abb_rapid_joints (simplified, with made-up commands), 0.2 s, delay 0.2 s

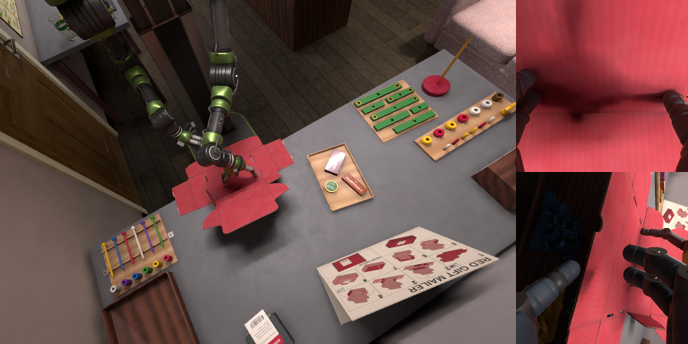R joints -2 -37 121 14 -66 -39, 356 -115 806, 71 54 -45, 36 28 89, 40, tips 0 -29 145, 12 27 146, -12 27 146. L joints -37 29 62 -39 -101 -68, 568 -56 799, 12 -3 -99, 23 97 0, 119, tips 0 68 146, 12 -68 146, -12 -67 147. Torso joints 620. Base. Camera 1036 -100 1813, -41 11 -91, 49 86 -11
T_ROB_R: MoveAbsJ [-2.4,-36.8,121.5,14.0,-65.9,-38.7], v10, fine, tool0;
T_ROB_R: g_MoveTo 39.7;
T_ROB_R: Set_thumb [0.0,-29.4,145.3];
T_ROB_R: Set_index [11.5,27.4,146.2];
T_ROB_R: Set_middle [-11.5,27.4,146.2];
T_ROB_L: MoveAbsJ [-37.1,29.2,61.6,-39.4,-100.5,-67.7], v10, fine, tool0;
T_ROB_L: g_MoveTo 118.5;
T_ROB_L: Set_thumb [0.0,68.2,145.8];
T_ROB_L: Set_index [11.5,-68.0,146.0];
T_ROB_L: Set_middle [-11.5,-67.0,147.0];
Set_torso [619.9];
Set_base [0.0,0.0,0.0];

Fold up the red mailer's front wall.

T_ROB_R: MoveAbsJ [-0.7,-31.9,116.9,14.5,-66.9,-39.6], v100, fine, tool0;
T_ROB_R: g_MoveTo 40.1;
T_ROB_R: Set_thumb [0.0,-28.8,145.4];
T_ROB_R: Set_index [11.5,27.8,146.3];
T_ROB_R: Set_middle [-11.5,27.8,146.3];
T_ROB_L: MoveAbsJ [-37.3,29.6,60.1,-39.6,-100.1,-67.1], v30, fine, tool0;
T_ROB_L: g_MoveTo 118.2;
T_ROB_L: Set_thumb [0.0,68.1,145.9];
T_ROB_L: Set_index [11.5,-67.1,146.5];
T_ROB_L: Set_middle [-11.5,-67.3,146.9];
